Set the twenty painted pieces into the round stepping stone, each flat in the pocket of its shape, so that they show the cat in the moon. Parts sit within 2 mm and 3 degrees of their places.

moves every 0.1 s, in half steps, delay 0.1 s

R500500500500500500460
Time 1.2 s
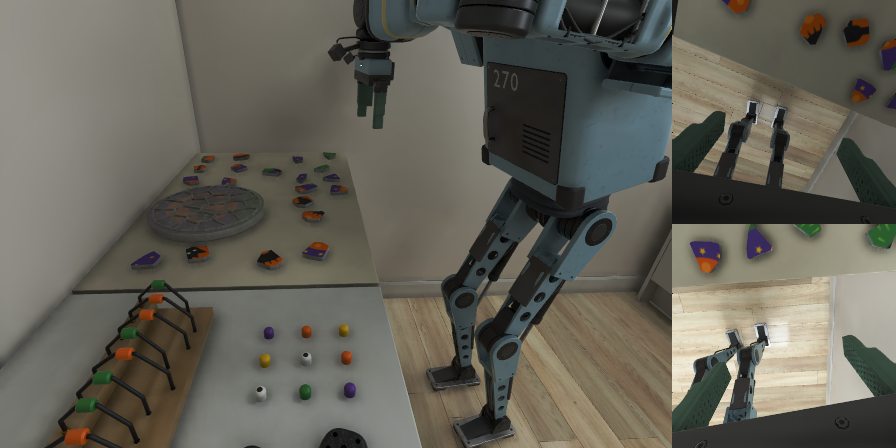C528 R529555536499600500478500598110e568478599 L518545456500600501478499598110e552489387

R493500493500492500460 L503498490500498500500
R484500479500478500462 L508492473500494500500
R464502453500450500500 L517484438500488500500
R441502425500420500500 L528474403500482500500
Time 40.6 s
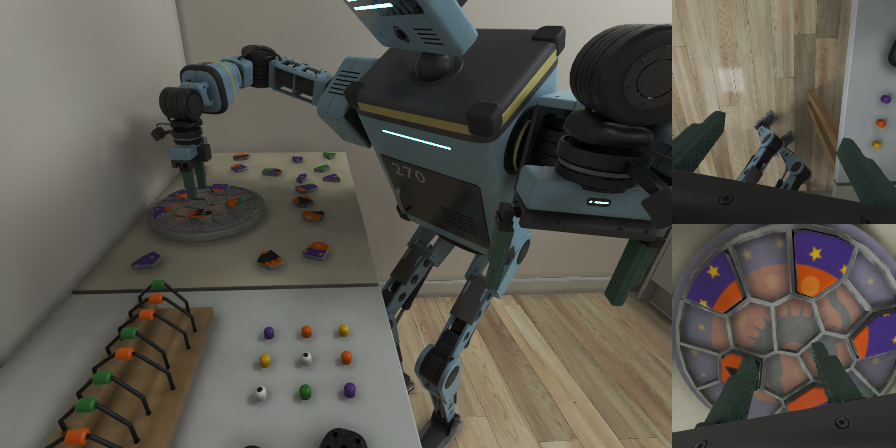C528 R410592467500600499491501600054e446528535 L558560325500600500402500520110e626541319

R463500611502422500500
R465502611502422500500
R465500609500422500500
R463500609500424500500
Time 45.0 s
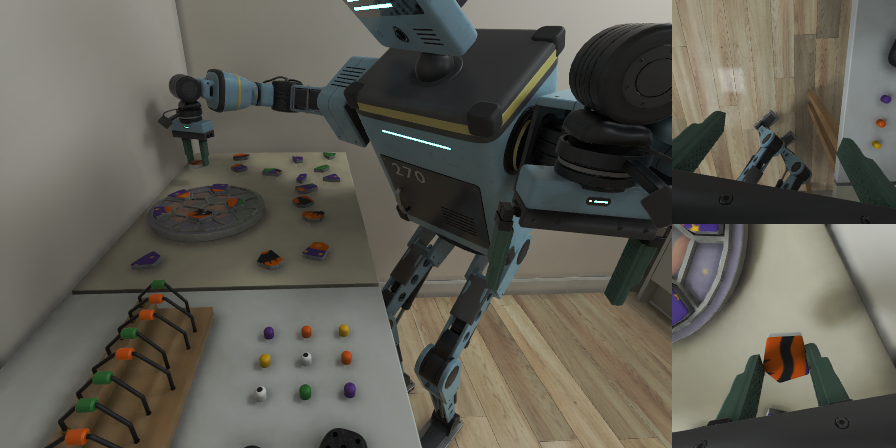C528 R397592508500600500409500542041e458547553 L558560325500600500402500520110e626541319

R537510391498566498500
R534516399498560498500
R531518411498554500500
R523518436498540500500
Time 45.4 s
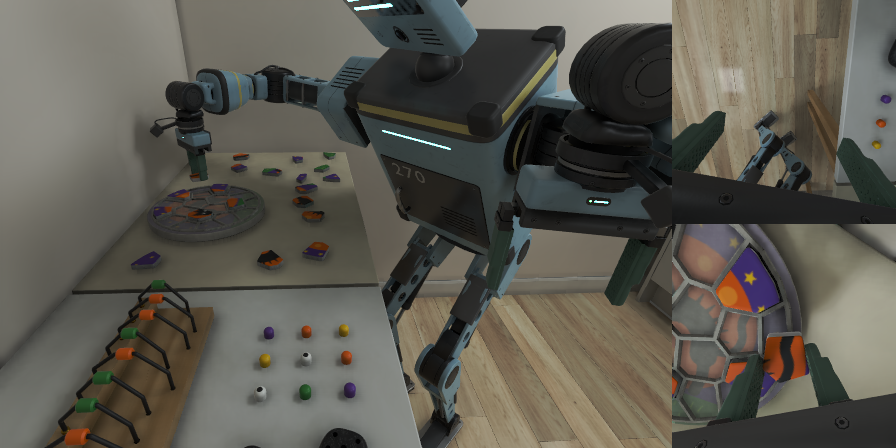C528 R405594485500600500439500579041e451536545 L558560325500600500402500520110e626541319

R513514463498524500500
R506508481e491500489
hold
R500502500500502498500
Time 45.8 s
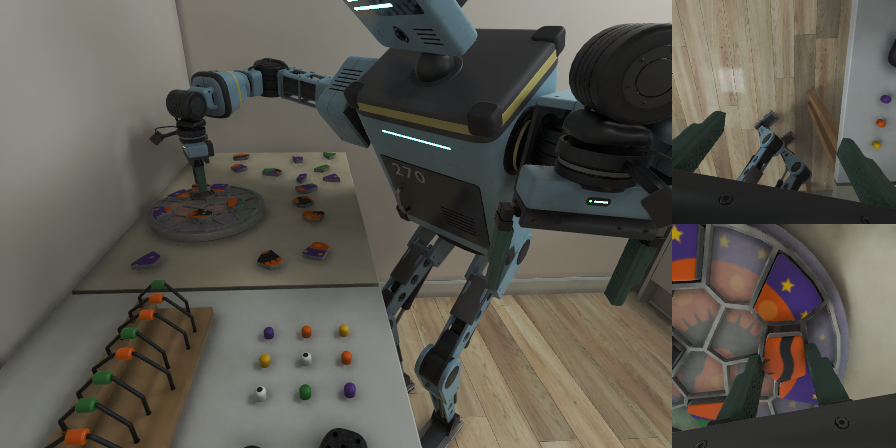C528 R408597478500600500452500588041e450534543 L558560325500600500402500520110e626541319

hold
R500500500500500500500
hold
R498504500
R498510500
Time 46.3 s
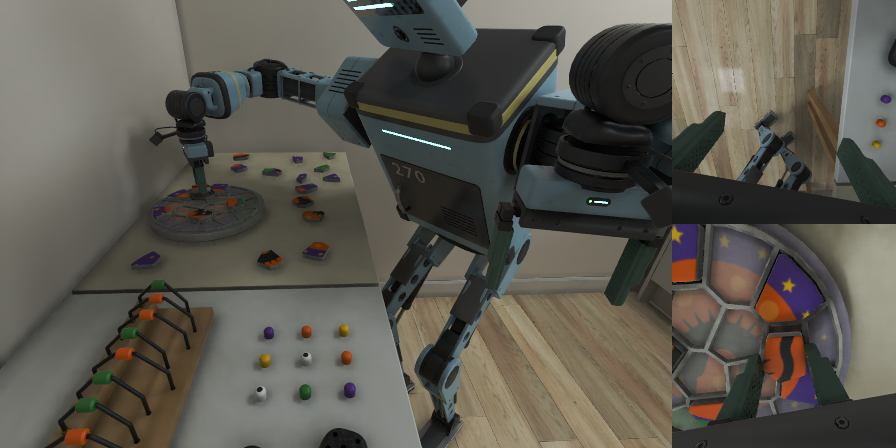C528 R408597478500600500453501588041e449534542 L558560325500600500402500520110e626541319

R500516500
R500518500
R500514500
R500508500500500500510
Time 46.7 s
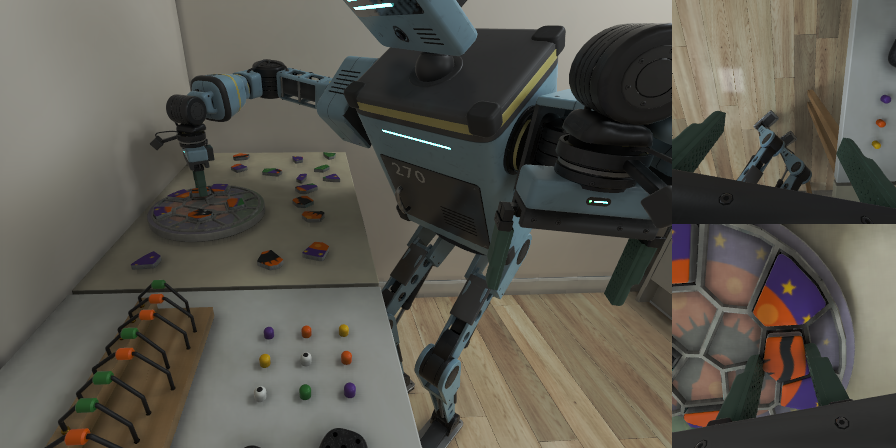C528 R408600478500600500452500588041e449535542 L558560325500600500402500520110e626541319

R500504500500500500507
hold
hold
hold
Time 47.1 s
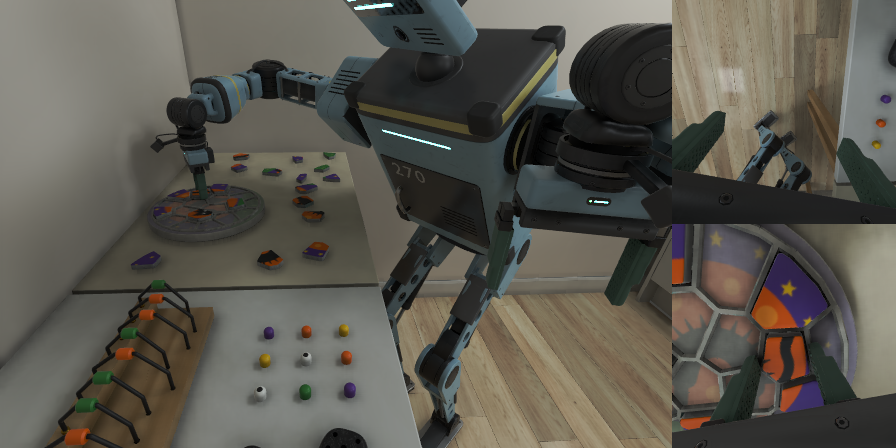C528 R408601478500600500452500588048e449535542 L558560325500600500402500520110e626541319

hold
R500486500
R500468502500500500516
R502446504
R503436508
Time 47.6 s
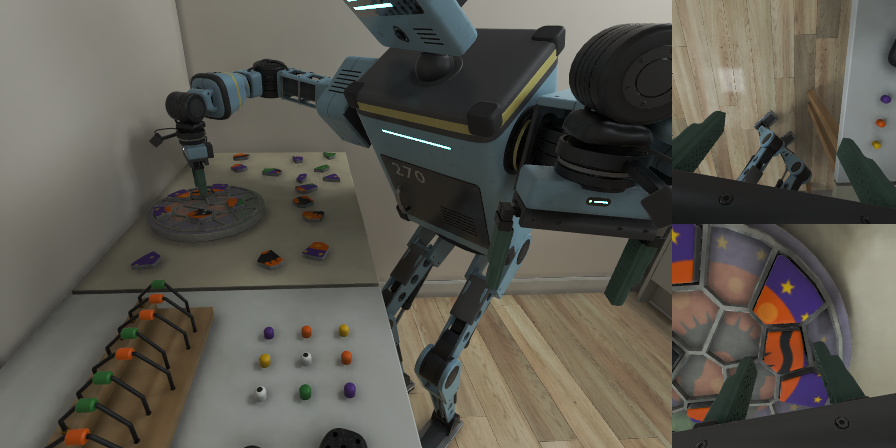C528 R408594478500600500452500588064e450534543 L558560325500600500402500520110e626541319

R501456506
hold
hold
hold
